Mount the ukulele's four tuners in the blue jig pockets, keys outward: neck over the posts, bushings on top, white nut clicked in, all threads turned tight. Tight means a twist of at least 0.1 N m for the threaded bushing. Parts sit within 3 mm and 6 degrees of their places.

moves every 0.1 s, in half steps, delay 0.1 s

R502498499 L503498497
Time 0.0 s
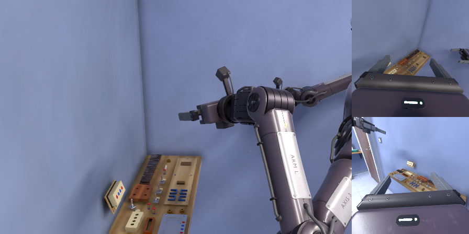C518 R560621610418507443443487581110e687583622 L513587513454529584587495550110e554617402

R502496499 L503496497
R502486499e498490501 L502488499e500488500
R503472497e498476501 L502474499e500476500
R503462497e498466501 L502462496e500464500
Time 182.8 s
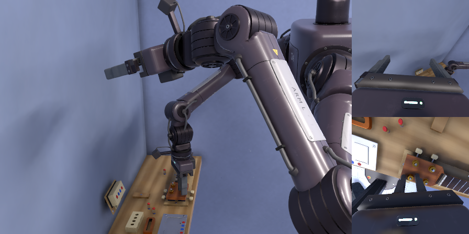C518 R499680572500600500451500587025e553572607 L475545458429529564565495576110e551575367

R503498500500390500482
R502498499498432501500e486484496
R503498500500476500500
R503498500500496500500
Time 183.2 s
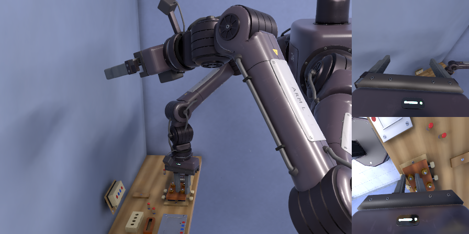C518 R499679572500600500408500540022e551569607 L475545458429529564565495576110e551575367

R503500500
hold
R503500500500508500500
R503500500500550500500
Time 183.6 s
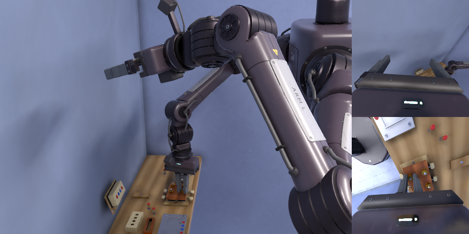C518 R499679572500600500409500540014e551569607 L475545458429529564565495576110e551575367

R503500500500594500500
R503500500500614500500
R503500500500618500500
R503500500500618500500
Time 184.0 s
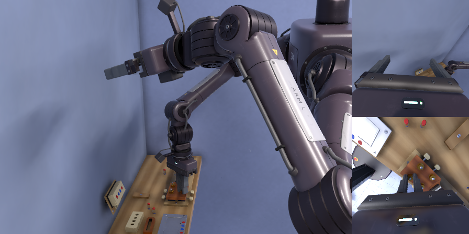C518 R499679572500600500455500589014e554573607 L475545458429529564565495576110e551575367

R503500500500618500500
R504500499500618500500
R504500499500618500500
R504500499500618500500
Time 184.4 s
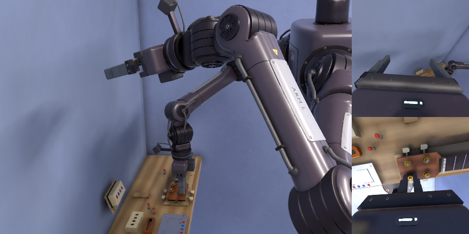C518 R499679572500600500541500591014e556577607 L475545458429529564565495576110e551575367

R502500499500618500500e502514496
R502500499500618500500
R503500500500618500500
R503500500500618500500
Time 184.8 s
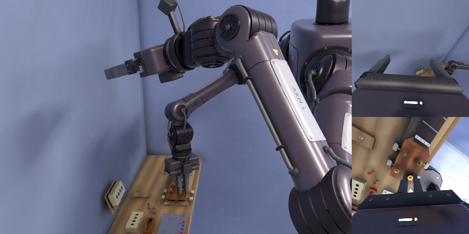C518 R499679572500600500597500525013e558580607 L475545458429529564565495576110e551575367

R503500500500618500500
R503500500500618500500
R503500500498620501500
R503500500498618501500e503512495
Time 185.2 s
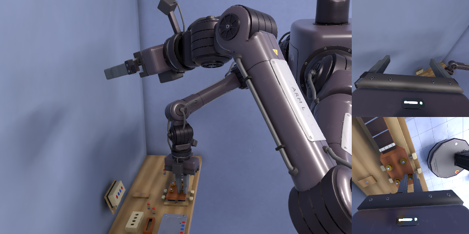C518 R499680572500600500580500440013e560584606 L475545458429529564565495576110e551575367

R503500500499618498500
R503500500499618498500
R503500500500618500500
R503500500500618500500
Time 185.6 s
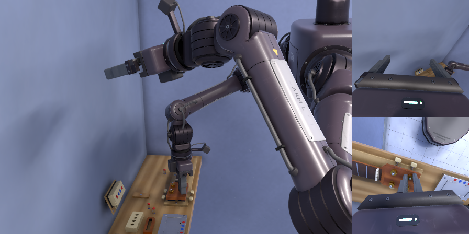C518 R499680572500600500503500400013e562587605 L475545458429529564565495576110e551575367

R504500499500610500512
R504500499500572500500
R503500497500528500500
R502500499
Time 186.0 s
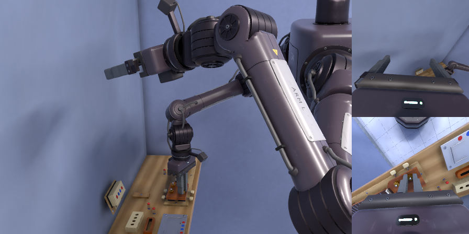C518 R500680572500600500442500419023e563590604 L475545458429529564565495576110e551575367

R500498500498500501500
hold
hold
hold
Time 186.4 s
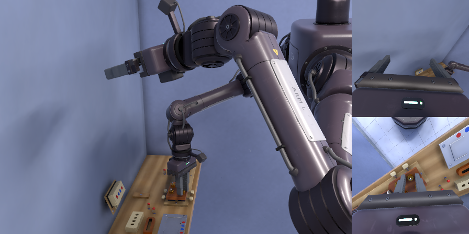C518 R499680572500600500441500419025e563590604 L475545458429529564565495576110e551575367

hold
R502498499500450500500
R503498500500400500500e485482504
R501498502500384500500
R501498502500382500500
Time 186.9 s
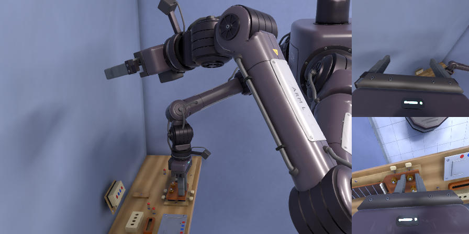C518 R499680572500600500496500400025e562587605 L475545458429529564565495576110e551575367

R503498500501382502500
R503500500501382502500
R502500499500380500500
R503498500500382500500
